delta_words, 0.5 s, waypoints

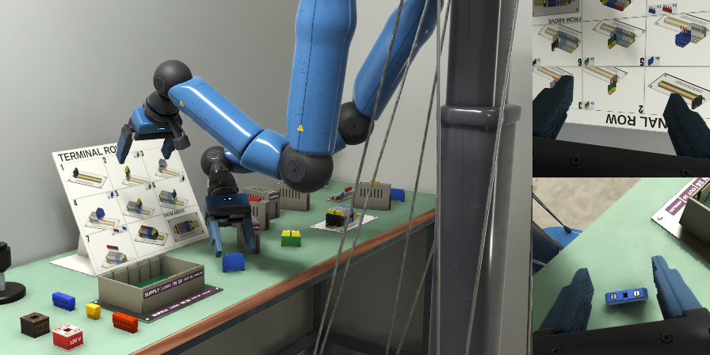R -65 435 1417, 21 71 -67, -95 0 -30, 62. L -263 243 1482, -37 74 56, -83 0 -55, 94. Base. Camera 490, 0 20 98, 100 0 0

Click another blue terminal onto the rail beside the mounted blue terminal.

R down 24 tipaway 0 L right 0 B500500500
